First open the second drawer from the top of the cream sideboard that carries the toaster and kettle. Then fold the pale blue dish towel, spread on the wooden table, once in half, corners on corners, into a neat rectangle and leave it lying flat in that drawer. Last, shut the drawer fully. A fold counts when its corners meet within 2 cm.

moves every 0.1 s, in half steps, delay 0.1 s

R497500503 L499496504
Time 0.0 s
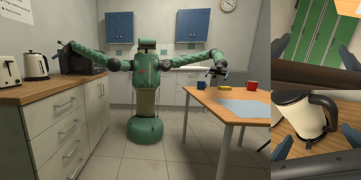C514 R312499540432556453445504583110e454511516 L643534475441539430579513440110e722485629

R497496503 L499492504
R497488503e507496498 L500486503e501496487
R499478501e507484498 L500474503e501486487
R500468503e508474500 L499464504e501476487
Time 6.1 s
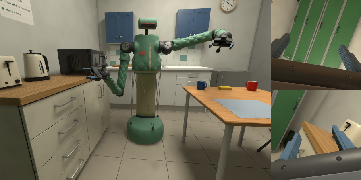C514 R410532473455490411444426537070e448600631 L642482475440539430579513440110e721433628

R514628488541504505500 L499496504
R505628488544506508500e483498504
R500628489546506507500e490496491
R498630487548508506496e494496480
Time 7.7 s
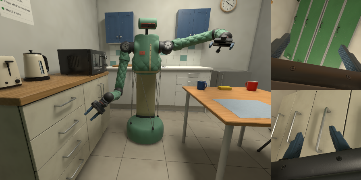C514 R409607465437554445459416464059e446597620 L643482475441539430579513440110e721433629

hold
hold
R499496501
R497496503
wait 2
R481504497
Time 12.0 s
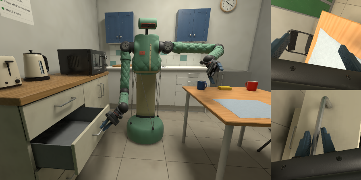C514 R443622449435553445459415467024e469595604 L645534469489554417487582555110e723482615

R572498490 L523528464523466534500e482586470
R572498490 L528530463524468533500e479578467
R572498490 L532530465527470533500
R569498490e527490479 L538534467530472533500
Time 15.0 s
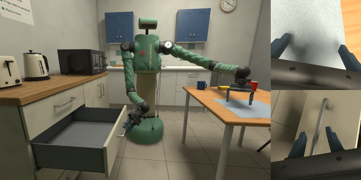C514 R481620446437554445459416464043e485592600 L672575451481593468414500551110e708519593

R529470527e490502502 L497516503
R522478523e504500501 L497516503
R512486514
hold
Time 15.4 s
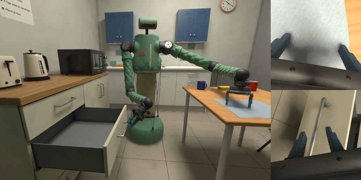C514 R489614453437554444459416464043e483594603 L672580451481593468414500551110e707521593

hold
L499496501
R501498501500498500500 L496496502
R521502498494490503500 L480494504
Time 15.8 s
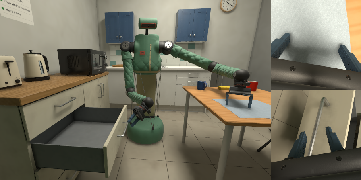C514 R489614453437554444459416464043e484594603 L672580451481593468414500551110e707521593

R545508495487480505500 L462494506
R569514493482468505500 L449494508
R587516491475460507500e472508515 L447494508
R597518489473456508500e465506509 L447496508
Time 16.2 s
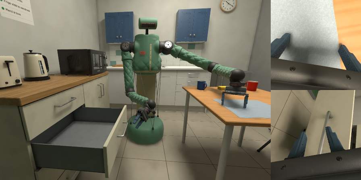C514 R503617451449543425471410468043e480596608 L662580452481593468414500551110e705523592

R600518492473454508500e465502500 L447496508
R600514494475452510500 L454488506
R600510497475450512497 L462474506
R598506500475450512500 L478460504
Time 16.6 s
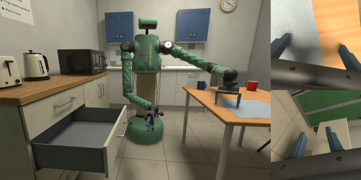C514 R526621449476524406488403478043e472596608 L652578453481593468414500551110e704524590

R596504502477450514500e460490469 L494452503500500500497
R591500505479450514500e457486461 L504458504
R587494509481448515500e456482457 L507466507500500500492
R583488514482448519500e453478454 L510468509
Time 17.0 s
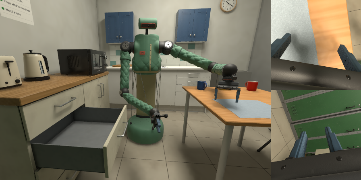C514 R544622450506509401502400491040e465595604 L652570453481593468414500551102e705522590

R579482518484448518500e451474447 L518464513500500500493
R575476522485448519500e448470441 L531466520
R568470527488448519497e445462436 L539472525500498500494
R562462533490448520500e438454429 L548480531
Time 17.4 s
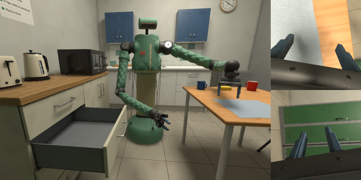C514 R561619454542501409517402506040e454590595 L658564456481593468414500551089e708517593

R555456537491448522500 L552490532501496499493
R550446543492448523500 L555492532
R544438546494450521500 L552494532503496500494
R540434551497454521500 L549494532503496500500
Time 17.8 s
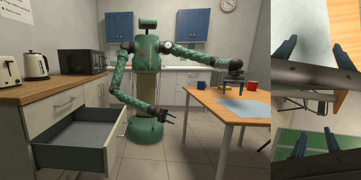C514 R574608464575507434528407523037e436576577 L671562464483593469412500548076e716506603

R535434551497458521497e443396393 L547494529501496499500
R538436554495462523500 L545494531501498499493
R536430549494466524500e471408413 L549494532501498499500
R543432556494468524500e490430431 L554494533501496499494
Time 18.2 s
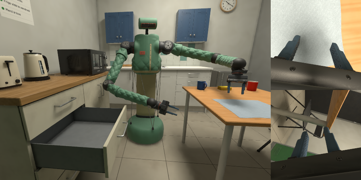C514 R582595474588519457536413535034e427562563 L681562470484594470411500546069e720495609

R543434551493472526500e505448445 L554492533501496499500
R549434550491472527500e518456448 L554492536503496500493
R549438548490476529500e526458448 L554492536503496500500
R551444545490480532497 L555494534501496499494
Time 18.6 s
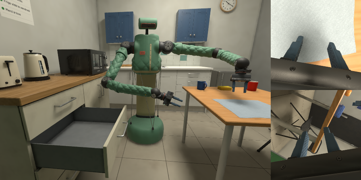C514 R592583484589535472545424548034e429554555 L693561477486594471410500543056e724479615

R554450542489484533500 L554494533501496499500
R558454537487486535500 L554492536503496497494
R559460533487488535500 L554492536
R561462531486490536500 L552492535501498499493
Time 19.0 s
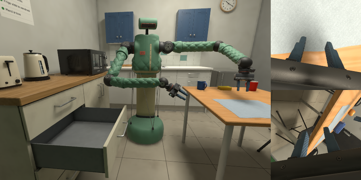C514 R603575491582553477555440558034e436549547 L704561483488595471409500541044e725465617

R562468530486492539500e590442441 L551492533503496500500
R566470528485494540500e604434440 L548492531503496500496
R568472527485496540500e612430446 L541492529
R568474524486496542500e621428451 L532494524501498499497
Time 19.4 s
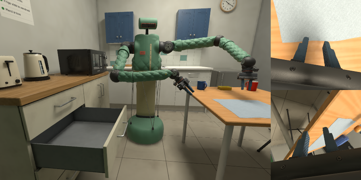C514 R619568498562574473566468568031e460533533 L716560490488596473408500539033e724448619

R569474523485498543500e634424458 L526492519
R562480521485500540500e629430472 L518494513
R550480519489500533500
R530484511494500521500
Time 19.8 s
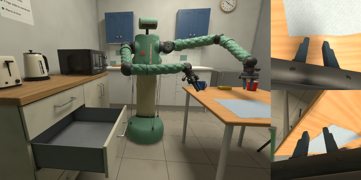C514 R632564502541585466571494570031e480521526 L721560493489596473407500538030e723445619

R510492507
R499494501499500501500
L496494502
R500496503
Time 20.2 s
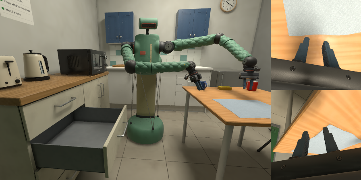C514 R634563503535586464571500570031e488516525 L721560493489596473407500538030e723445619

L500496503
hold
R502498504
hold
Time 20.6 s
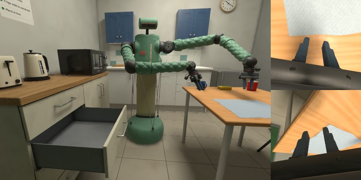C514 R635563503535586464571500570031e489516525 L721560493489596473407500538030e723445619

R500496503500498500500
hold
hold
L483500489497500500507
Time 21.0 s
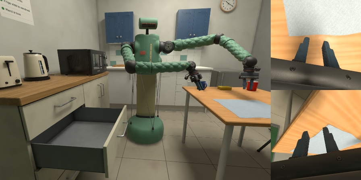C514 R635563503535587465570500571031e489516525 L721560493489596473407500538030e723445619

L465504473497502500519
L449508458499504501500
R497498500 L440510447497506500513
L431512442496506502500
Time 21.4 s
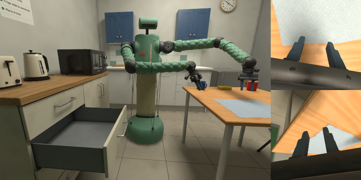C514 R635563503535587465570500571031e489516526 L712562485488595472408500540059e724455618

L427512438496506502514
L425512437496506502500e473676459
L425510437496506502513e464646445
R499496504 L425510437494506500500
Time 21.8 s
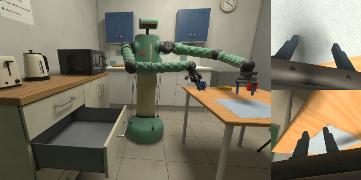C514 R635563503535587465570500571031e489516525 L697566471485594471410500544086e722488613

L425514437494506500513
L425512437496506502500
R499496501 L428514439496506502508
L440524450496506502500
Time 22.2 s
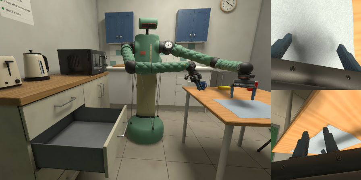C514 R635563503535587465571500571031e489516525 L681569456482593469413500549110e714509600

L458532466496504502500
L477538481
L493536496
L500530503
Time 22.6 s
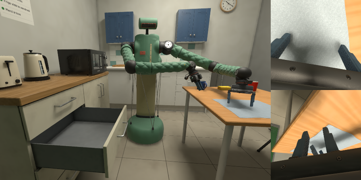C514 R635563503535587465570500571031e489516525 L673578449481593468414500551110e706521592

L500522503
L497510503
L497508503
hold
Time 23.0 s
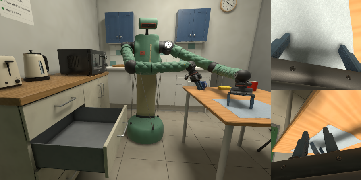C514 R635563503536586464570500571031e489516526 L673580449481592467414500551110e706522592

hold
L482506505
L465506506
L455506508
L452506508
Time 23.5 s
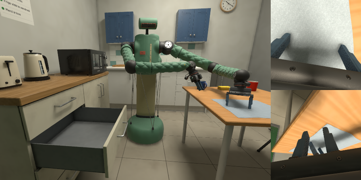C514 R635563503535587465570500571031e489516526 L670580450481592467414500551110e706523592

L451506506
L452506508
L455506508
L459506506
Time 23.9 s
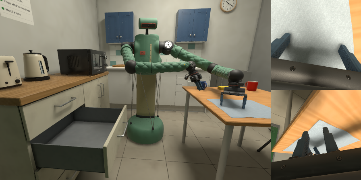C514 R635563503535587465570500571031e489516526 L660580451481592467414500551110e704525591

L472506504
hold
hold
L496506504
